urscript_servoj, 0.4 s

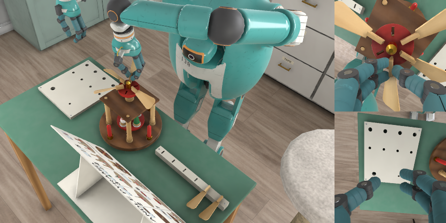R joints 66 116 -46 122 114 -86 -58, 321 -414 243, 0 0 -100, 4 100 0, 28, tips 0 -23 145, 12 22 146, -12 22 147. L joints 128 15 -88 80 -61 84 13, 352 -138 226, -5 9 -100, 27 -96 -10, 1, tips 0 10 145, 12 -9 147, -12 -8 147. Torso joints 469. Base. Camera 1000 376 976, -58 -33 -75, -54 84 4
servoj([1.1519, 2.0219, -0.8089, 2.1340, 1.9823, -1.5003, -1.0129]) # right
rq_move(198) # right
set_thumb([0.000, -0.023, 0.145]) # right
set_index([0.012, 0.022, 0.146]) # right
set_middle([-0.012, 0.022, 0.147]) # right
servoj([2.2348, 0.2644, -1.5273, 1.3946, -1.0585, 1.4679, 0.2274]) # left
rq_move(252) # left
set_thumb([0.000, 0.010, 0.145]) # left
set_index([0.012, -0.009, 0.147]) # left
set_middle([-0.012, -0.008, 0.147]) # left
set_torso([0.469])
set_base([0.000, 0.000, 0.0000])

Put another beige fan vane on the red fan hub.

set_middle([-0.012, 0.022, 0.146]) # right
servoj([2.2271, 0.2605, -1.5326, 1.3970, -1.0653, 1.4588, 0.2301]) # left
rq_move(255) # left
set_thumb([0.000, 0.000, 0.141]) # left
set_index([0.012, 0.000, 0.143]) # left
set_middle([-0.012, 0.002, 0.143]) # left
set_base([0.000, 0.000, -0.0001])
